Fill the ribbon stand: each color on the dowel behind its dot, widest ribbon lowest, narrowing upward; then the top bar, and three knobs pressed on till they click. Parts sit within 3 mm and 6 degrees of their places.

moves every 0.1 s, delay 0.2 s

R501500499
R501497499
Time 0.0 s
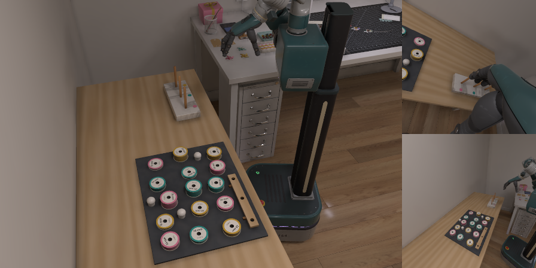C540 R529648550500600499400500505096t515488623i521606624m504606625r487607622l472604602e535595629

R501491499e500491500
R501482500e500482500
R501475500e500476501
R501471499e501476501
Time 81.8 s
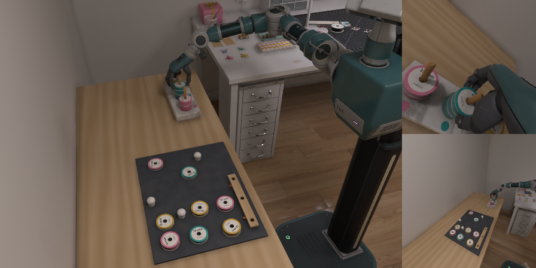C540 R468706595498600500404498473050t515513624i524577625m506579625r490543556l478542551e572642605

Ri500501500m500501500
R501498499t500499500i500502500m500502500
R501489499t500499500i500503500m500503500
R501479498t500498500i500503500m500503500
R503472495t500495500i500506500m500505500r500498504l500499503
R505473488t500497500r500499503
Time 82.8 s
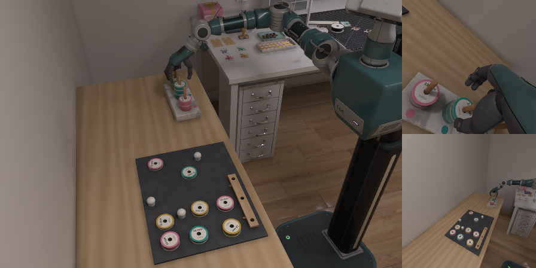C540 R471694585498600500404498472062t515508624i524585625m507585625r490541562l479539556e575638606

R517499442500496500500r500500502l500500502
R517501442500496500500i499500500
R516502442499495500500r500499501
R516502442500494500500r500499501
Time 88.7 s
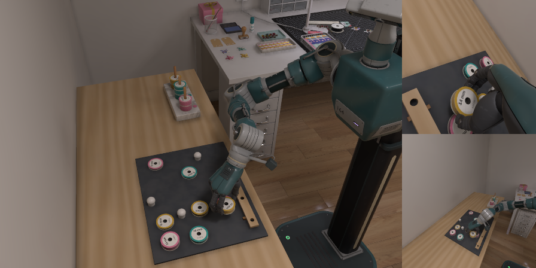C540 R510714440499600499430499429049t515514624i524578625m506578625r490540558l479541553e531684541

R486486555501504500500e509481550
R486487556501504500500
R485487556500505500500r499501499
R485487556500505500500
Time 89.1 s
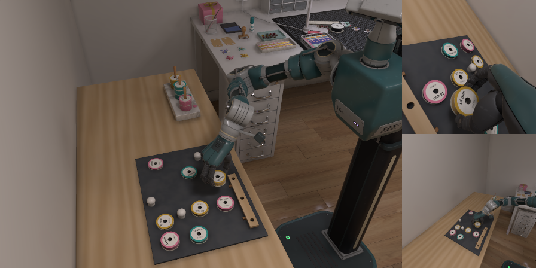C540 R504708463499600500426499433049t515514624i524578625m506578625r490541557l478542551e534678562

R486488556501505500500
R486488556501505500500
R486489556500506500500
R485489556500506500500
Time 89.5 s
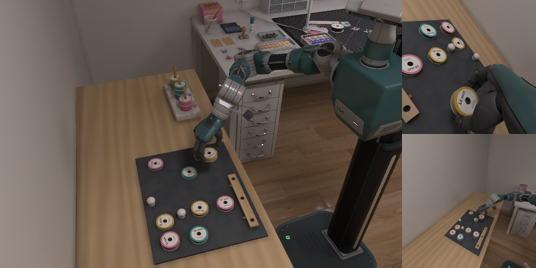C540 R498703486498600500421499438049t515514624i524578625m506578625r490542556l478542551e543669580

R485490556500506500500
R485490556501506500500
R486490557501506500500
R486490557500506500500
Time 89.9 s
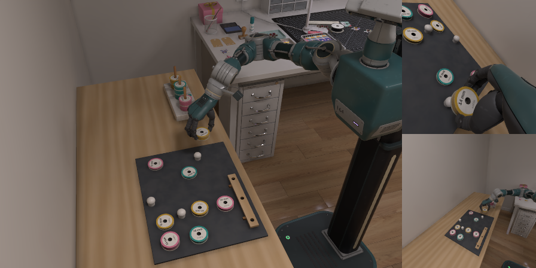C540 R490698511498600500416499446049t515514624i524578625m506578625r490542556l478542551e555659594

R486491556500505500500
R485491556500505500500
R485491556500506500500
R486491557500506500500
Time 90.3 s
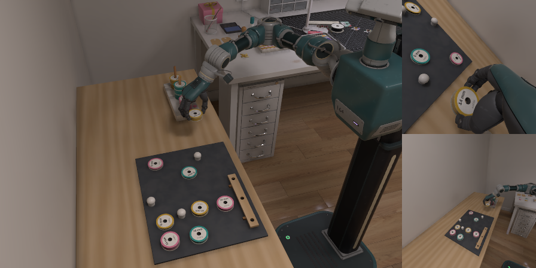C540 R484694534498600500412499453049t515514624i524578625m506578625r490542556l478542551e566647602

R486492556501506500500
R485492557501505500500
R486493556500505500500
R486493557500505500500
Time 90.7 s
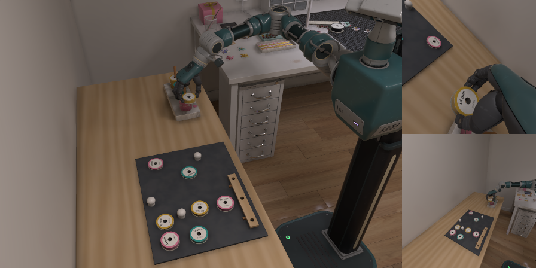C540 R479691555498600500409499459049t515514624i524578625m506578625r490542556l478542551e573640605

R486493557500505500500
R485493556501504500500
R485494556500504501500
R485495556500504501500
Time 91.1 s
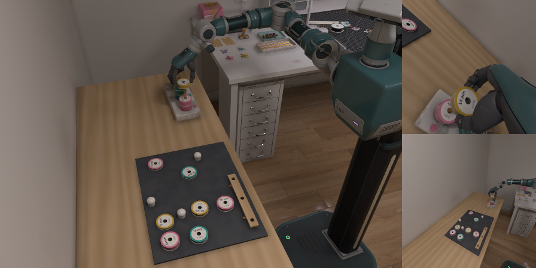C540 R472689578499600500406499466049t515514624i524578625m506578625r490542556l478542551e575638606

R486496557500504500500
R486497555501504500500
R486499552
R489503542501502500500
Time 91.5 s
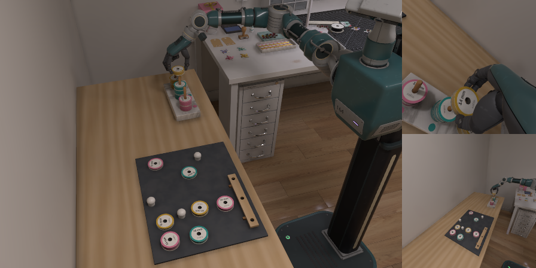C540 R466687601498600500404498471049t515514624i524578625m506578625r490542556l478542551e570643604

R494508527e480512490
R498508512
R501503504
hold
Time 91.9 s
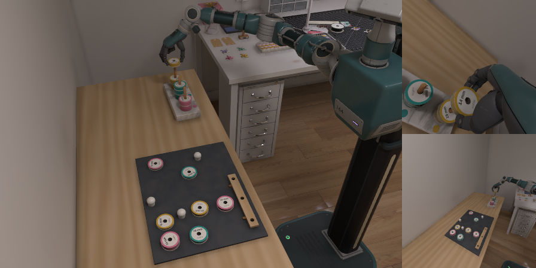C540 R462689617499600500404499473049t515514624i524578625m506578625r490542556l478542551e563648600

Rt500515498m501493498r500501499
hold
hold
hold
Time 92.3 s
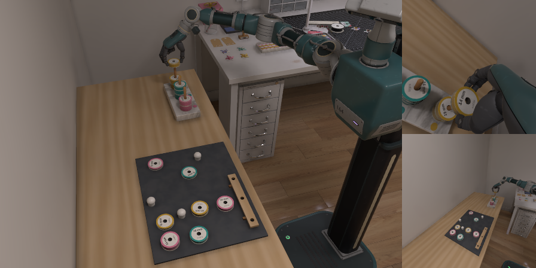C540 R462690617498600501404499473049t515514624i524578625m507578625r490542556l478542551e562648600

hold
R503499498
hold
hold
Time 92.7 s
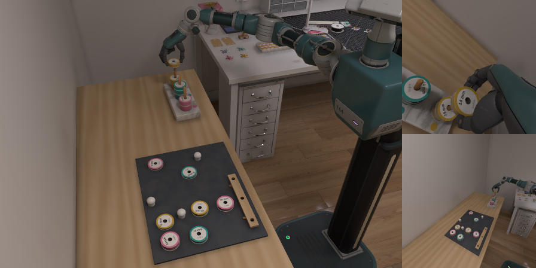C540 R462690617498600501404499473049t514514624i524578625m507578625r490543556l478542550e563648600

hold
R502501499
R503503500
R503506500
R503508500
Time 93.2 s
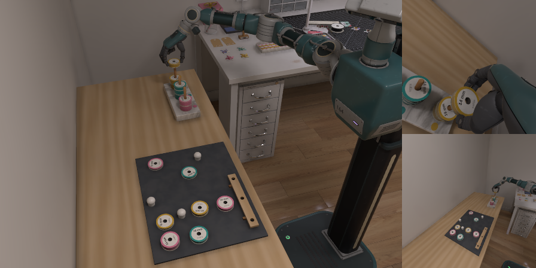C540 R462690617498600501404498473049t514514624i524578625m507578625r490543556l478542550e563648601

R502515499t502515498i499493499
R502521499
R502528499
R502529499
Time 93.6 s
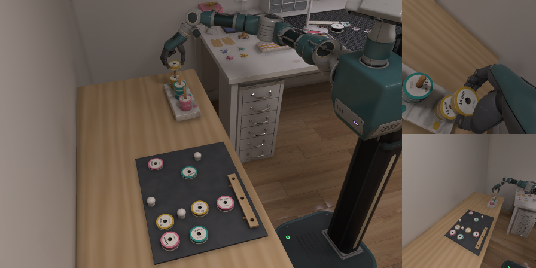C540 R462695617498600501404499473049t515514624i524578625m507578625r490543556l478542550e563649601

R502523499
R502514499
R502505499
hold
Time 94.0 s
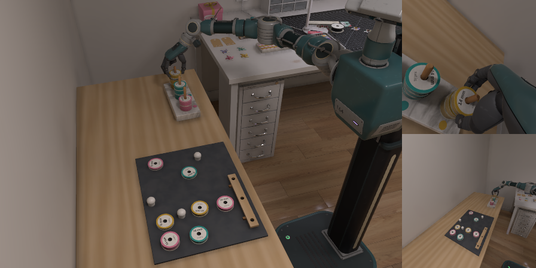C540 R462705617498600501404499473049t515514624i524578625m507578625r490543556l478542550e563651600

hold
Rt501508499i499496499m500496499
Rt499500500i500499500m500499500
Rt500499500i500501500m500501500
R501497499t500499500i500502500m500502500
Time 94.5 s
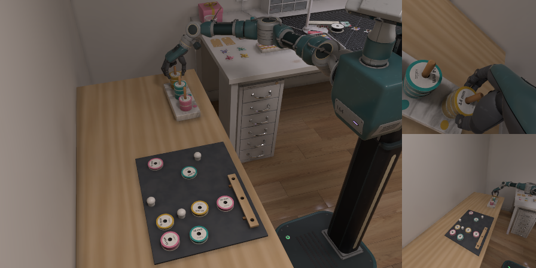C540 R462706617498600501404499473049t515514624i524578625m507579625r490543556l478542550e563651600

R501489499t500499500i500503500m500503500
R501478498t500498500i500503500m500503500
R502469493t500495500i500505500m500505500r500499504l500499503
R502466484t500496500r500499503
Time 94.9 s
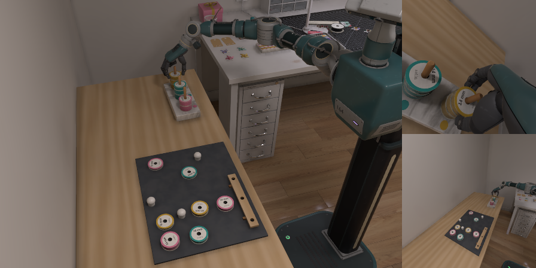C540 R462704617498600501404499473054t515512624i524580625m507581625r490543556l478542550e563650600

R503471468i500503500m499503500r500498507l501498506
R503479452r500499504l500499503
R504487442l501498504
R503491440r500500502l501499503
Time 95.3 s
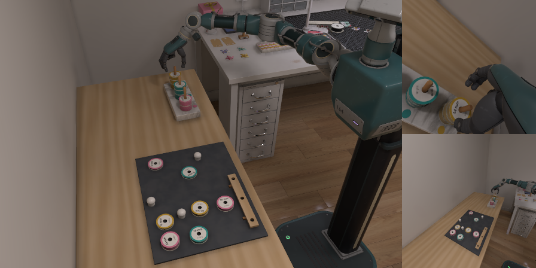C540 R462692609498600501404498473062t515508624i524585625m507585625r490541561l478540555e567646603

R503494439r500500502
R503496439r500500502
R503498439r500500502l500500501
R503500439
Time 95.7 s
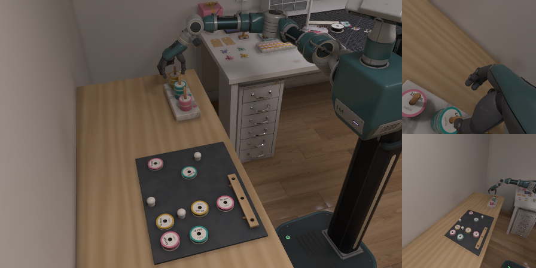C540 R463689585498600501404499473063t515508624i524585625m506586625r490541564l479539558e567645603

R503501439
R504502439
R503502440500499501500
R503502440e477515484
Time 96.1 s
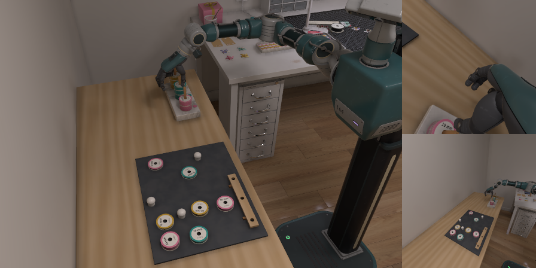C540 R464690560498600501404499473063t515508624i524585625m506586625r490541565l479539559e562650600

R503503439
R504504439
R504505439
R503505440
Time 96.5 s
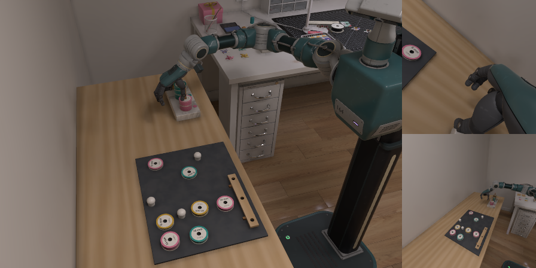C540 R464691536498600501404498472063t515508624i524585625m506586625r490541566l479539559e552657592

R503505440
R504506440499499500500
R504506439
R503507440e475512461
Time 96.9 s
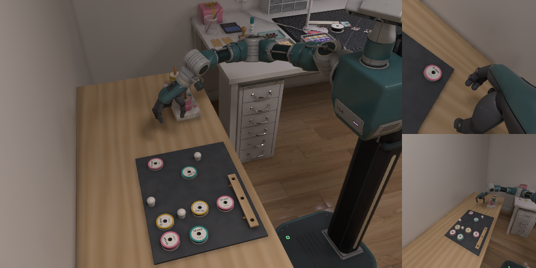C540 R465694512498600500404498472063t515508624i524585625m506586625r490541566l479539559e541665579

R503507440
R503508440
R504509440
R504509440
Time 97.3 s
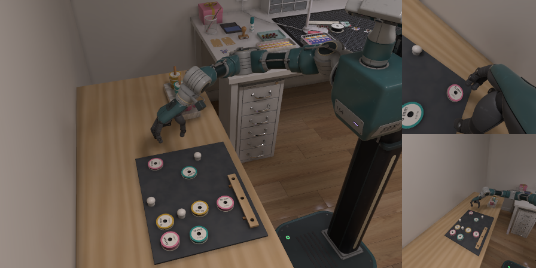C540 R466698485499600500404499471063t515508624i524585625m506586625r490541566l479539559e531670562

R504509440
R504510440
R504511441e491502450
R504511441
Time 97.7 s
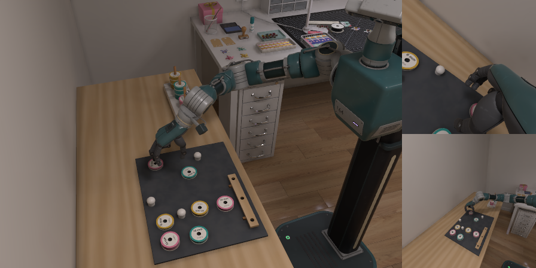C540 R467701464499600500404499471063t515508624i524585625m506586625r490541566l479539559e525674542

R503512441499499501500
R503513441
R504515442
R504516442500500500500
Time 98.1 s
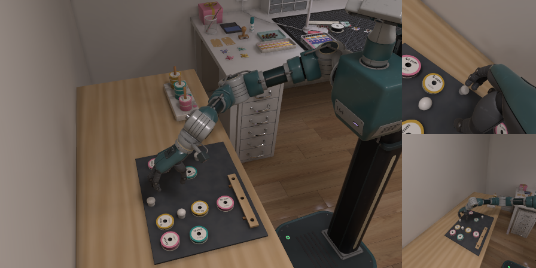C540 R468706441499600499405499470063t515508624i524585625m506586625r490541566l479539559e524674521

R504520444
R503521449
R503522463
R502519479
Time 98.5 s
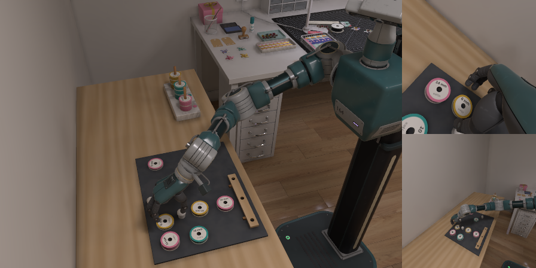C540 R468714418499600500405499470063t515508624i524585625m506586625r490541566l479539559e529673498

R501513493
hold
R501500501
hold
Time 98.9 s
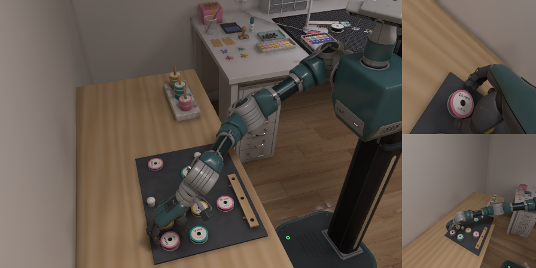C540 R469720410499600500405499470063t515508624i524585625m506586625r490541566l479539559e532674492

hold
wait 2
R501500501
hold
hold
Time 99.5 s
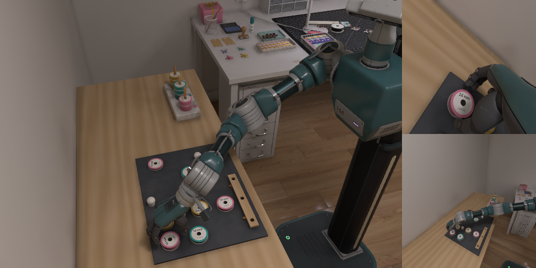C540 R469720410499600499405498470063t515508624i524585625m506586625r490541566l479539559e531674492

R501499500
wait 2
R500504500500499500500
R499509501e500499497
R499514501e501500497
R500513501e500499497
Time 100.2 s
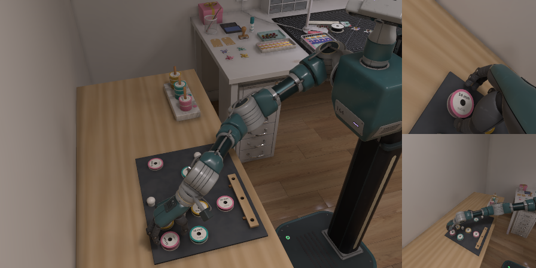C540 R468721410499600499405499470063t515508624i524585625m506586625r490541566l479539559e532674492

R502509500
R501502500
hold
hold
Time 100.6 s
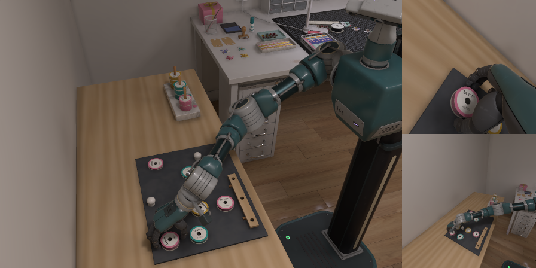C540 R468726411499600499405499469063t515508624i524585625m506586625r490541566l479539559e532675492

hold
Rt500505500i500495500m500495500
hold
Rt500505500i500495500m500495500
Rt500505500i500495500m500495500
Ri500495500m500495500
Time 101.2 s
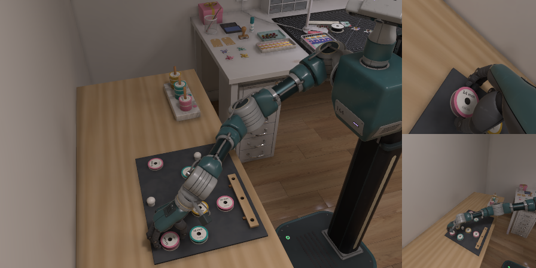C540 R468726411499600499405499469055t515511624i524581625m506581625r490541566l479539559e532674492

Rt500499500i500495500m500495500
Rt501505500i500499500m500499500
Rt501512499i499497500m500497499r500500498l500501498
Rt501518498i499496499m500496498r500500497l501500497
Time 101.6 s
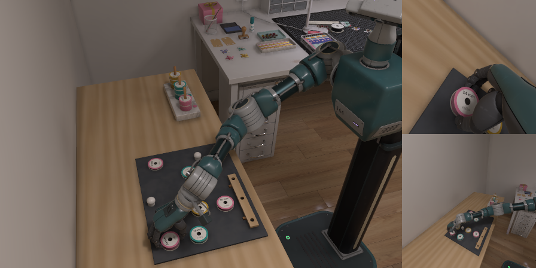C540 R468726411499600499405499469051t515511624i524577625m506578625r490541566l479539559e532674492

Rt501515498i499494499m500494498l501501497
R502495501t501515498i499491499m500492498r500500497l501501497
R502486503r500500497
R501477514l500500498
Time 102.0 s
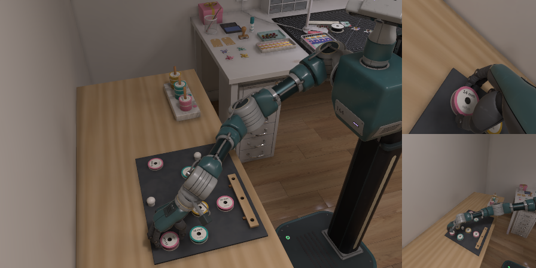C540 R468726411499600499405499469049t515515624i524578625m506579625r490541563l479540556e531674493

R502473530r500500497l500500498
R502473545
R503475553t500515498r500501497l500501498e487501554
R503478556e490499556
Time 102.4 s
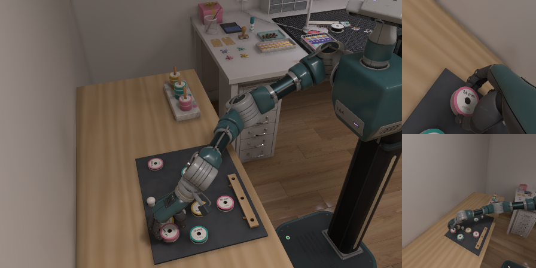C540 R468717418498600499405498469048t515515624i524578625m506578625r490541559l479540554e527674505

R503481557e493497555
R503483557m500492499r500501499l500501499e497497554
R503484557500501500500e501497552
R503485557e505497552
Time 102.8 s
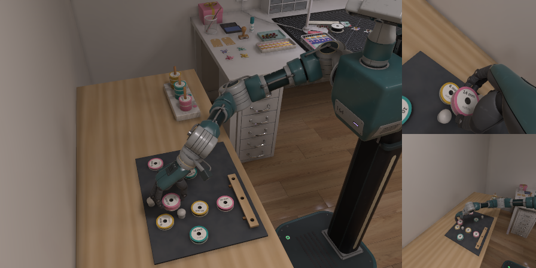C540 R469708443498600499405498469048t515515624i524578625m506578625r490542557l478541552e524673528

R503485557t501515498r499501499e507494551
R504486557501500499500
R503486557
R503487557
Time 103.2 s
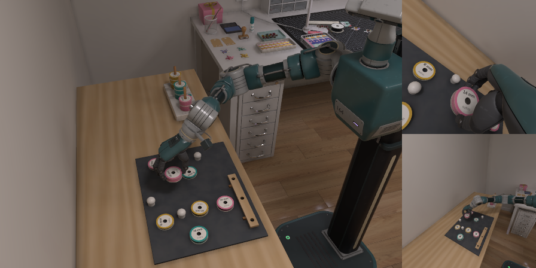C540 R470703464498600499405498470048t515515624i524578626m506578625r490543556l478542551e527672549

R503487558
R503488558
R503488557e524483546
R503489557
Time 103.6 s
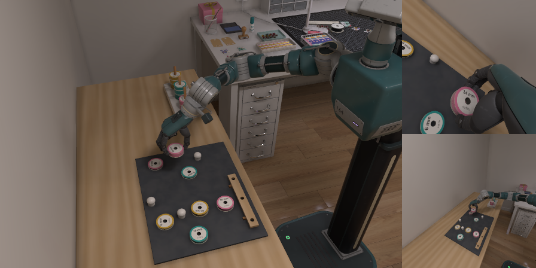C540 R471698487498600499405498470048t515515624i524578626m506578625r489543556l478542551e534668569

R503488558500501500500
R504489558
R504490558
R503491558
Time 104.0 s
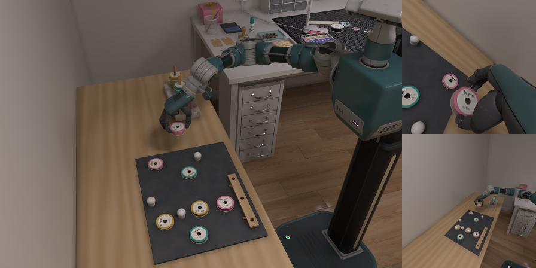C540 R472693510498600499404498471048t515515624i524578626m506578625r489543556l478542551e545660586

R503491558
R503491557
R504492558
R503493558
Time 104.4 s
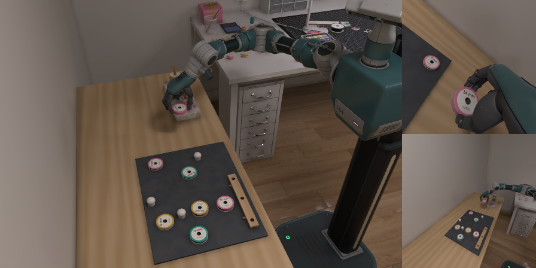C540 R473690534498600499404498471048t515515624i524578626m506578625r489543556l478542551e559652598

R503495558
R503497556
R504499554
R503503544
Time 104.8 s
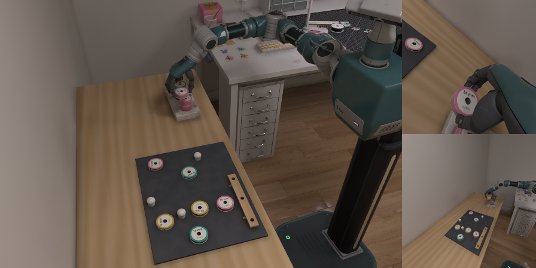C540 R473687557498600499404498471048t515515624i524578626m506578625r489543556l478542551e571642604

R503508528
R502509512
R502505504
R501500500
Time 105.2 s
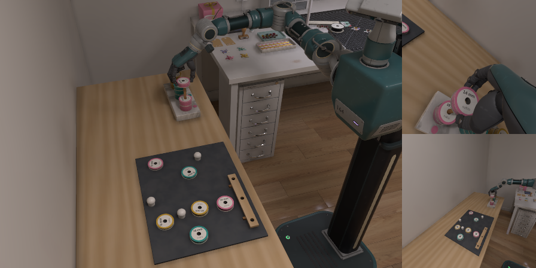C540 R474689573498600499404498472048t515515624i524578626m506578625r489543556l478542551e576638606

hold
hold
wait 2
R502499498
hold
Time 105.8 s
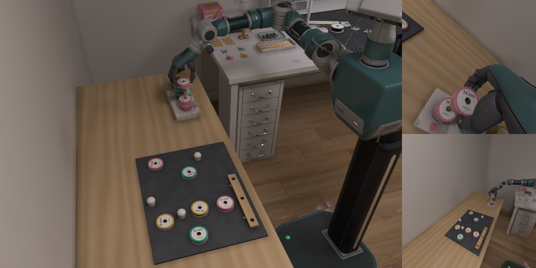C540 R474690574498600499404498472048t515515624i524578626m506578625r489543556l478542551e576638606

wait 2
R502501500
R503503500
R503506499
R502509499
